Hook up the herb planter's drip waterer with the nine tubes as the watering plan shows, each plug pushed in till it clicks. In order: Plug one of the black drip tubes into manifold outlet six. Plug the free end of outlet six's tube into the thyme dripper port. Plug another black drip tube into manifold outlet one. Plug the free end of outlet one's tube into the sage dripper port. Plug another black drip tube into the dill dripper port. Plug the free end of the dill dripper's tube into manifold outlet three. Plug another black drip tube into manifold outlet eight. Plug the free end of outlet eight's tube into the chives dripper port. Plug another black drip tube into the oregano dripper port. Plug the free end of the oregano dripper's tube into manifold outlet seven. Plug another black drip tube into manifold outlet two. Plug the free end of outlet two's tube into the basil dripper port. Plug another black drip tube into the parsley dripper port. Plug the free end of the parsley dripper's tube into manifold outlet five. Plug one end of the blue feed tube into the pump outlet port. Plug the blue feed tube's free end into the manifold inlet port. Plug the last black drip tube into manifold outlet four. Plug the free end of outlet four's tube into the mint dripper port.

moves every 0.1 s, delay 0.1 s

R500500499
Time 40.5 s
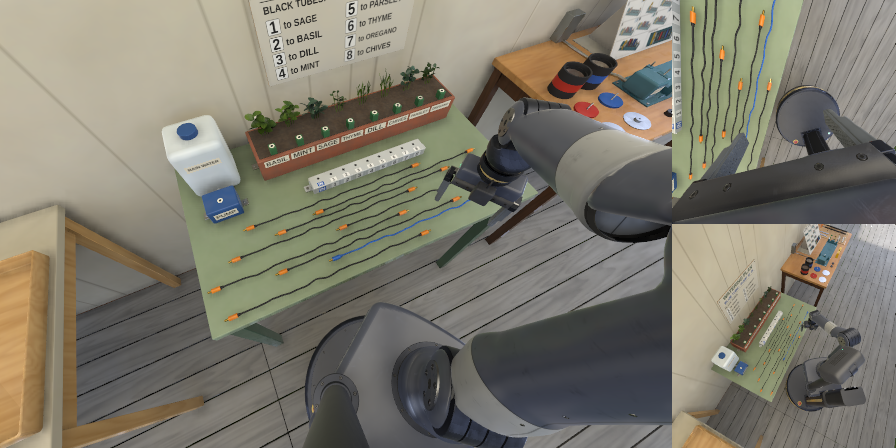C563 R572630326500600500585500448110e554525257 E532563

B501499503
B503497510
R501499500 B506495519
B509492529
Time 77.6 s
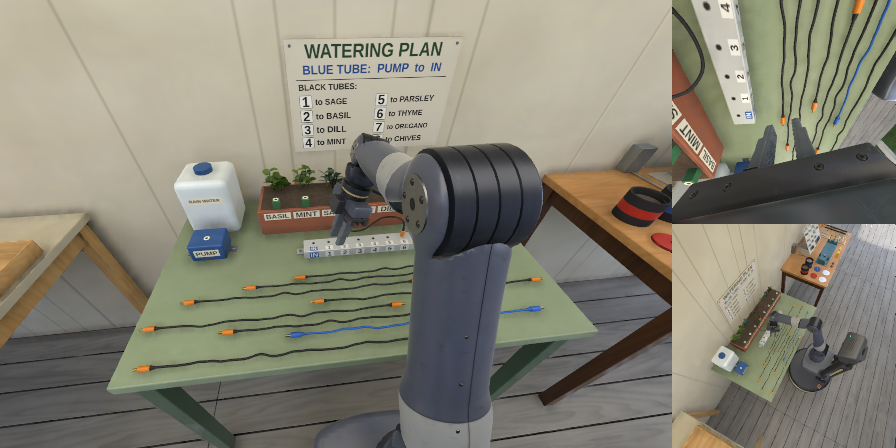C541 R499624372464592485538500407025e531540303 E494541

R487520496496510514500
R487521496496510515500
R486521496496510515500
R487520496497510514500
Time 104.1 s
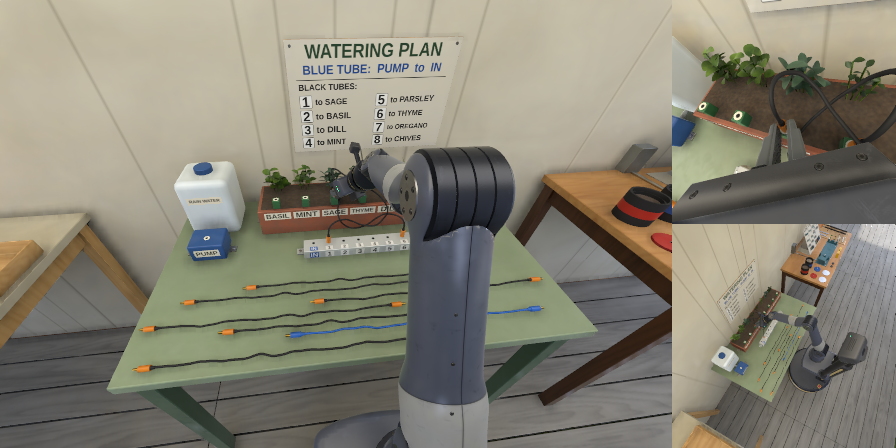C541 R500619421456569558580501560012e532544311 E494541

hold
R501500499
R500499499500500500514
hold
hold
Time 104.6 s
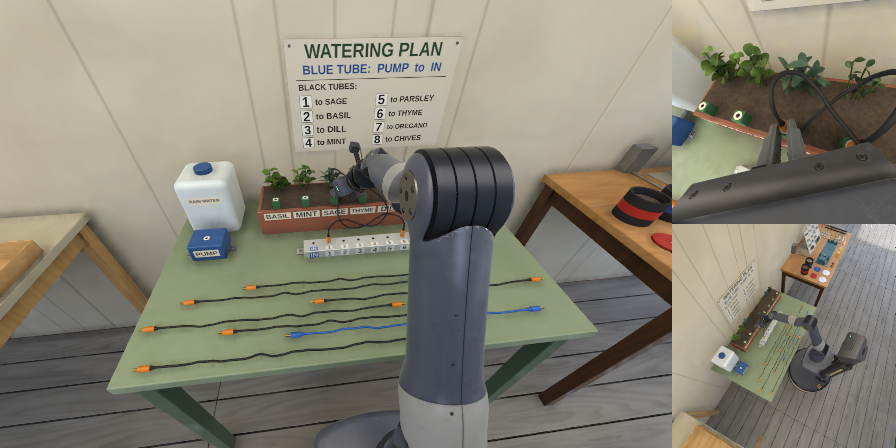C541 R500619421456569558580501560018e532544310 E494541

hold
R501498499
R504494495
R508488490
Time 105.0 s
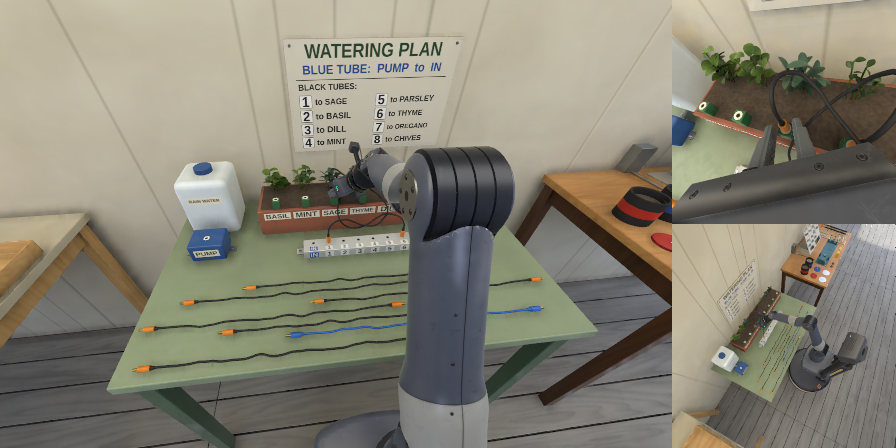C541 R500619421456569557580501560026e533543310 E494541

R513480483
R516475478499499499500
R518471473496497497500
R519473470493494494500
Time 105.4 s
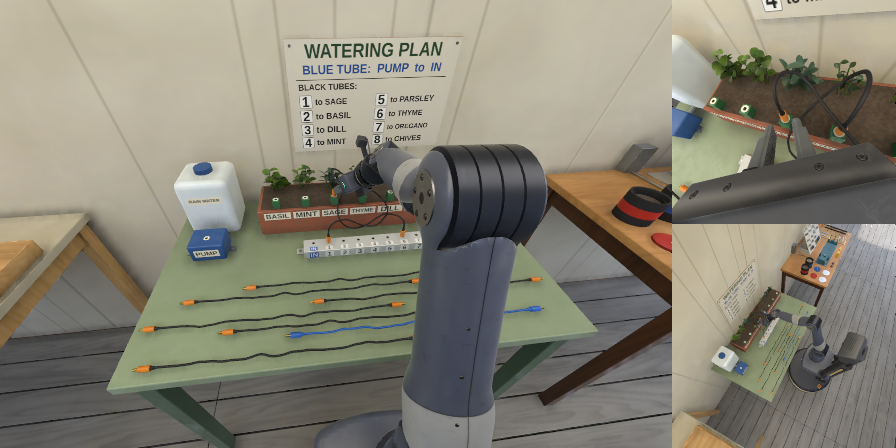C541 R506610413456570556579500561026e535538299 E494541

R517477469490492491500
R515482468488490490500
R512487466488490489500
R510492464489490488500
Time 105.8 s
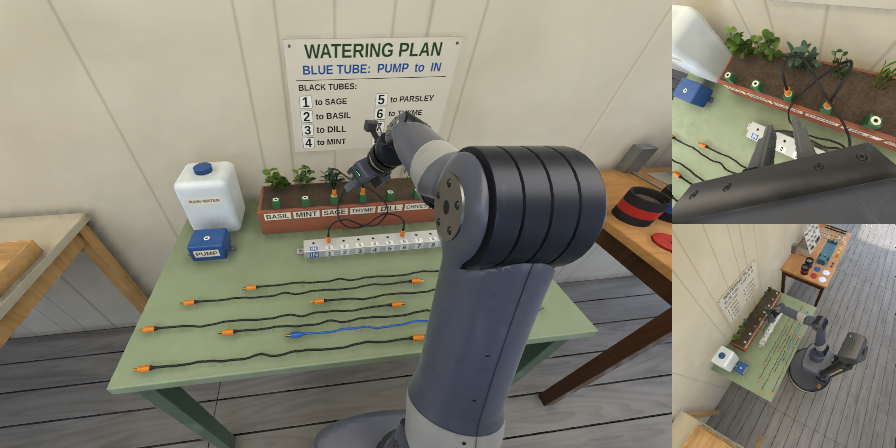C541 R513600399460583540571500571026e536535292 E494541

R509498462489489487500
R509502463489489487500
R513507467490489487500
R519512470490489487500
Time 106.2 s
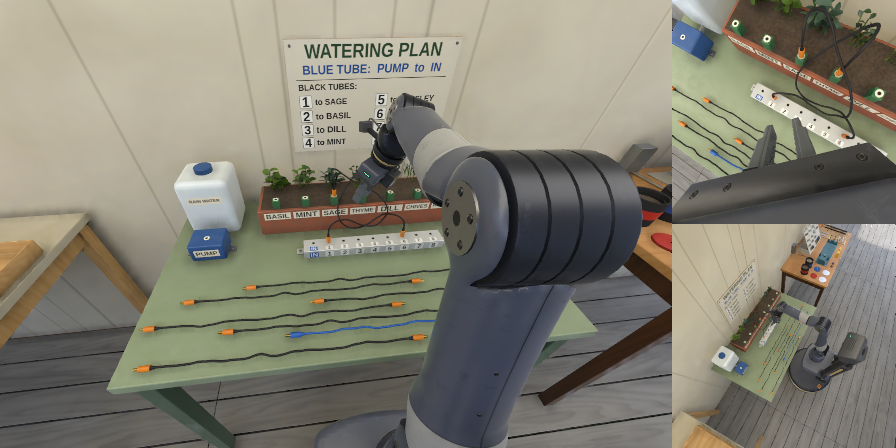C541 R517600384473594521559499581026e536534287 E494541

R525517477491490486500
R528518485492490486500
R530519491492490486500
R531520495492490486500
